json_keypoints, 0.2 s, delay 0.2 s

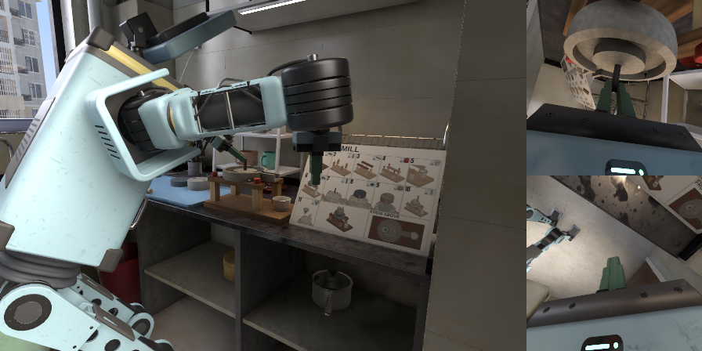R 432 -354 201, 1 -1 -100, 85 -52 1, 0. L 525 97 196, 56 -56 -61, 71 71 1, 11. Base. Camera -155 -873 363, 62 76 -19, 78 -63 1
{"right": {"points": [430.9, -352.9, 321.0, 423.9, -348.4, 200.8, 440.9, -358.9, 201.1]}, "left": {"points": [457.4, 164.1, 268.8, 536.0, 108.1, 195.8, 514.4, 86.5, 195.5]}, "base": [0.0, 0.0, 0.000]}

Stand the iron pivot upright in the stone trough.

{"right": {"points": [431.4, -353.0, 320.6, 424.3, -348.4, 200.5, 441.4, -359.0, 200.7]}, "left": {"points": [458.0, 163.8, 268.6, 542.8, 114.8, 194.9, 507.8, 79.7, 194.6]}, "base": [0.0, 0.1, 0.000]}
